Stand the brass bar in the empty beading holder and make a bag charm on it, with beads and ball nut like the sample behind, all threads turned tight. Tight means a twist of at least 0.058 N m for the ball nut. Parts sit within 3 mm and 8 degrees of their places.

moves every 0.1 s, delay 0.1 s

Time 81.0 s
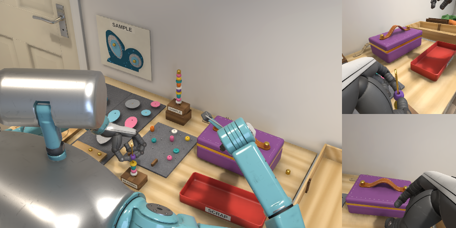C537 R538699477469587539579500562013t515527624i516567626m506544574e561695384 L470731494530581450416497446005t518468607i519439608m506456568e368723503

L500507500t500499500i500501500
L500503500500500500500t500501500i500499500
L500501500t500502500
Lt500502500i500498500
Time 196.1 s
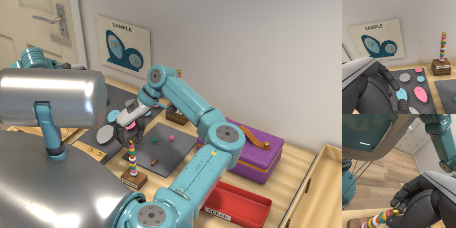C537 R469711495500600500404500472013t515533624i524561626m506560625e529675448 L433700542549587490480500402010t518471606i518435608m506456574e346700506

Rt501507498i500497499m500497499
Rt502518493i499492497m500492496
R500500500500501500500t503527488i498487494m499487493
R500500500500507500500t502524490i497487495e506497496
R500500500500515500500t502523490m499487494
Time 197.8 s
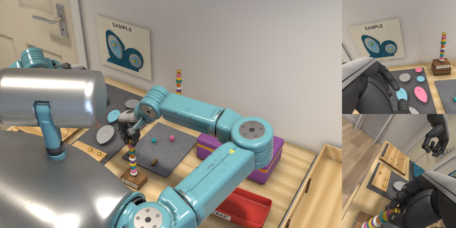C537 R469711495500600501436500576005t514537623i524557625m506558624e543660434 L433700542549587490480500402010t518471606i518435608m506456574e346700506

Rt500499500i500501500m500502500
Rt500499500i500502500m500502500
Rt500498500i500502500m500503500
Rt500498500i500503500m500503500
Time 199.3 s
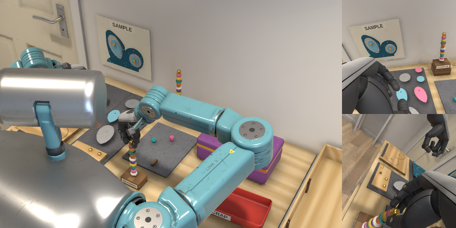C537 R469711495500600500436500576012t515533625i524560626m507560626e543660434 L433700542549587490480500402010t518471606i518435608m506456574e346700506

Rt501513496i499494498m499494497
R500500500500501500500t501510497i499496499m500496498
R500499500500507500500i499496499
R500499500500514500500
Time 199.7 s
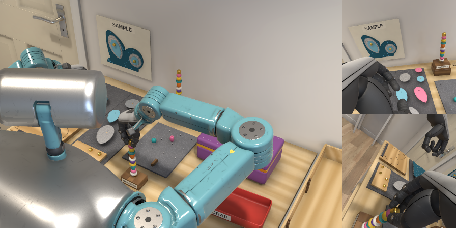C537 R469712495500600500436500577006t515537624i524558625m506558625e543660434 L433700542549587490480500402010t518471606i518435608m506456574e346700506

R499500499499524500500t500507498
R500500499499533500500t500506498
R500500500500538500500t501505498i500498499m499497499
R499500500500539500500
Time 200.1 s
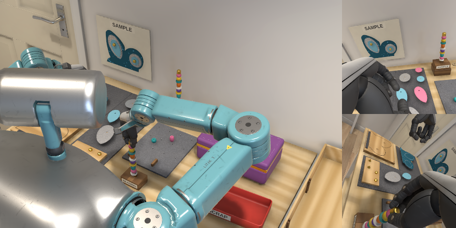C537 R469711495500600499464501593006t514536624i524558625m507558625e541656436 L433700542549587490480500402010t518471606i518435608m506456574e346700506

R499499500500539500500e473486518
R499499501500539500500t503507498i499497499m500496498
R499500501500533500500t504511497i499496498m500494497
R499500500500525500500t504512497i498493498
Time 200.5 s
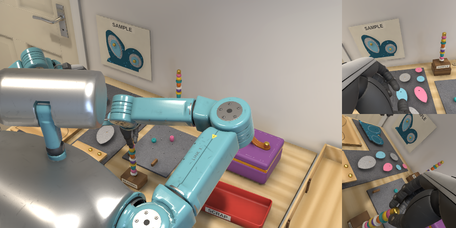C537 R469711495500600500521500598007t513536624i524558625m506557625e531652443 L433700542549587490480500402010t518471606i518435608m506456574e346700506

R500499500500515500500t505512496
Rt504510497i498493498m500497499
R500500500t502504499i499497499m500499500
Rt500499500i500500499m500501500
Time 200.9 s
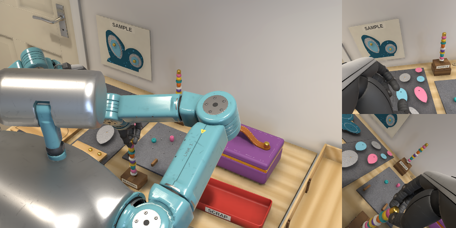C537 R468711495500600500544501590005t514538624i524559626m506556624e525651446 L433700542549587490480500402010t518471606i518435608m506456574e346700506

Rt500498500i500501500m500501500
Rt500498500i500501500m500502500
Rt500498500i500502500m500503500
Rt500497500i500503500m500504500
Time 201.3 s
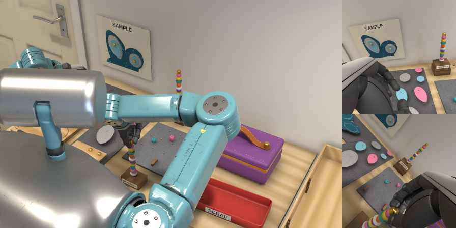C537 R468711495500600500543500590009t513535624i524561626m506557625e525651446 L433700542549587490480500402010t518471606i518435608m506456574e346700506

hold
Rt501497500i500501500m500503500
hold
Rm500502501
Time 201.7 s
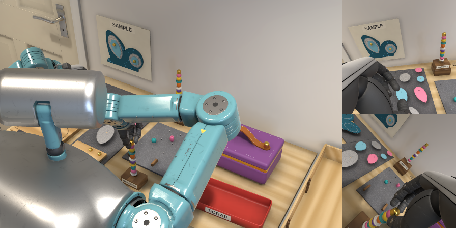C537 R468711495500600500543501590016t514531624i524563625m506562624e525651446 L433700542549587490480500402010t518471606i518435608m506456574e346700506

Rt501499500
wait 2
Rt501504500i500495500m500495500
hold
Ri500495500m500495500
Rt500501500i499498499m500499499
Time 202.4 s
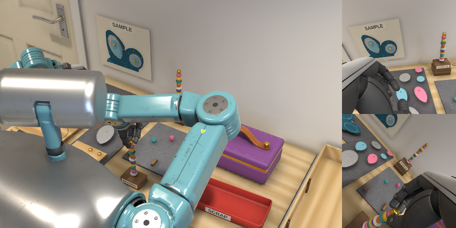C537 R468711495500600500543501590010t515534624i524559626m506559626e525651446 L433700542549587490480500402010t518471606i518435608m506456574e346700506

Rt501511497i498494498m500494497
Rt502522492i498490496m499490495
R500500500500503500500t503527488i498487495m499487494
R500500500500511500500t503523489i498488495m499489494
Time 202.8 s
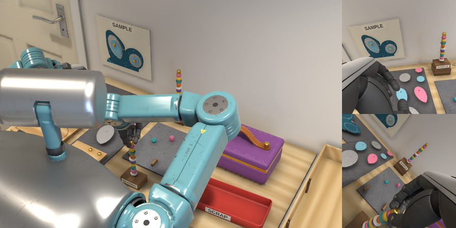C537 R468711495500600500544501590005t515537623i524557625m506557624e525651446 L433700542549587490480500402010t518471606i518435608m506456574e346700506

R499500500500520500500t502521491m500489495e483496508
R499500500500529500500t502519493i497488496m500490496
R499499500500536499500t502518493i497489496m500491496
R499500500500538500500t502516494i498492497m500492497
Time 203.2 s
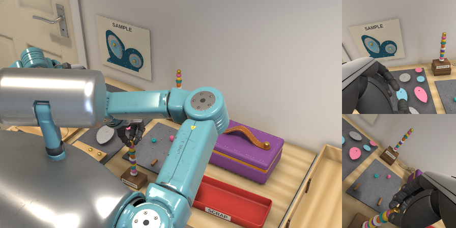C537 R468711495500600500571500570004t514537623i524556625m506557624e519650449 L433700542549587490480500402010t518471606i518435608m506456574e346700506

R499500500500538500500t503513496i498494498m500494498e472504511
R500500500500539500500t503509497i498496498m500496498
R500500500500536500500t503507498i498497499m500496499
R500500501500529500500t503505498i499497499m500497499
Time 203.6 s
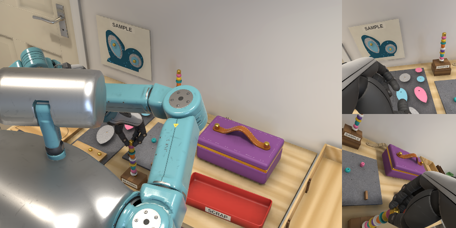C537 R468711495500600500598500520005t514537624i524556625m506557625e507652454 L433700542549587490480500402010t518471606i518435608m506456574e346700506

R500500501500519500500
R500500500500509500500t502507498
Rt501504499i499498499m500498499
R500500500t500501500i499500500m500499500
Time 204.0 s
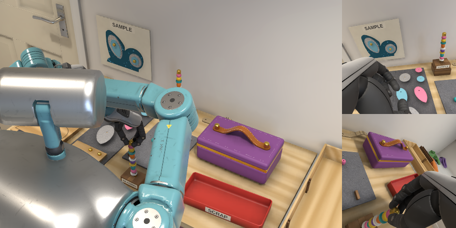C537 R468711495500600500600500496006t514536624i524557625m506557625e502655456 L433700542549587490480500402010t518471606i518435608m506456574e346700506

Rt500499500i500501500m500501500
Rt500499500i500502500m500502500
Rt500498500i500502500m500503500
Rt500498500i500503500m500504500
Rt500497500i500503500m500504500
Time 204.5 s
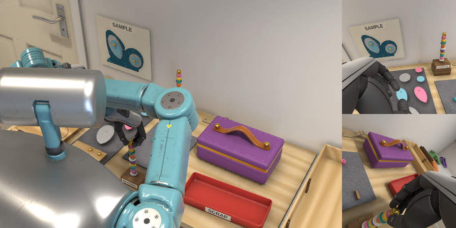C537 R468711495500600500600500497010t514534624i524559625m506559625e502655456 L433700542549587490480500402010t518471606i518435608m506456574e346700506

Ri500503500
Rt501498500
hold
Ri500501500
hold
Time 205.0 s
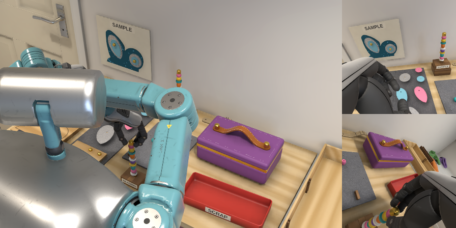C537 R468711495500600500600500497017t515531624i524563625m506563625e502655456 L433700542549587490480500402010t518471606i518435608m506456574e346700506

hold
R500500500500492500500
R500500500500482500500
R500500499500467500500e518489493
R500500499500454500500
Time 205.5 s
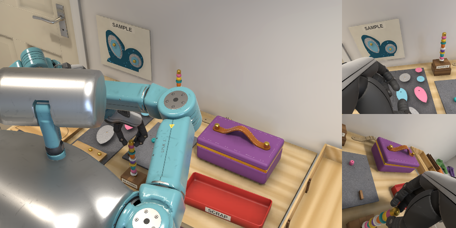C537 R468711495500600500599500515017t515531624i524563625m506563625e504654456 L433700542549587490480500402010t518471606i518435608m506456574e346700506

R501500499500448500500
R501499500500447500500e540493482
R501500500500447500500
R501500499500447500500
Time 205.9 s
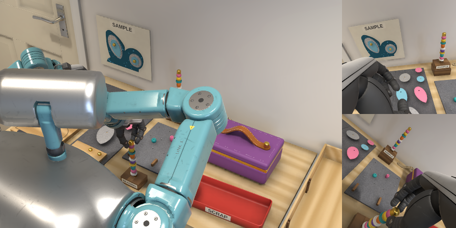C537 R468711495500600500561500579017t515531624i524563625m506563625e518650450 L433700542549587490480500402010t518471606i518435608m506456574e346700507

R500500499499447500500e544510475
R501500499499447500500
R501501500500447501500e534513475
R501501501500449501500
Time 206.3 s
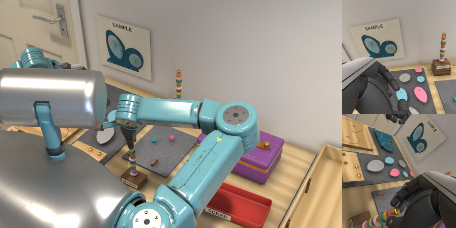C537 R468711494501600500487501599017t515531624i524563625m506563625e536653440 L433700542549587490480500402010t518471606i518435608m506456574e346700506

R501500502500452501500e514511489
R501500502500455500500
R501500502500456500500e502529505
R501500501500454500500e495543513
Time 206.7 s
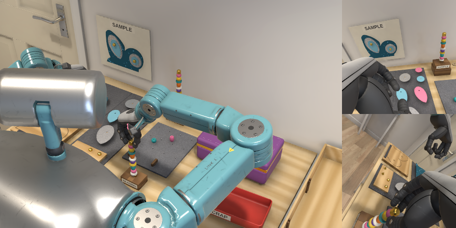C537 R469711495501600500427500568017t515531624i524563625m506563625e543659434 L433700542549587490480500402010t518471606i518435608m506456574e346700506

R501501500500451500500
R500501500500448500500
R499500501500451500500e470508526
R499500500500462500500
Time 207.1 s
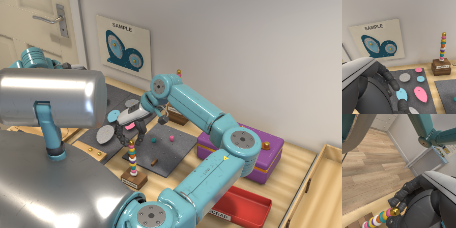C537 R469711495500600500400500503017t515531624i524563625m506563625e538673441 L433700542549587490480500402010t518471606i518435608m506456574e346700506

R500499500501476500500
R500500500501489499500
R500500500500497499500
hold
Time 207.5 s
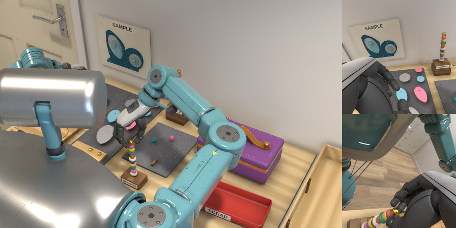C537 R469711495500600500404500473017t515531624i524563625m506563625e530674447 L433700542549587490480500402010t518471606i518435608m506456574e346700506

R500500501500500500500t500503500i500497500m500496500
Rt500504500i500495500m500495500
Rm500495500
Rt500503500i500497500
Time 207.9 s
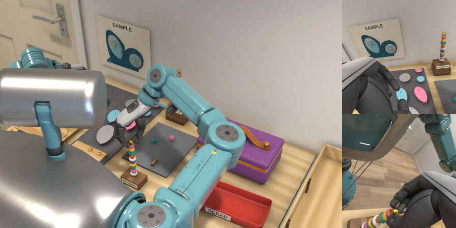C537 R469711495500600500404500472011t515533624i524560625m506559625e529674448 L433700542549587490480500402010t518471606i518435608m506456574e346700506

Rt501506498i499497499m500497498
Rt502518494i498492497m499492496
R500501500500502500500t503527488i497487494m499487493
R500500499500510500500i498487494
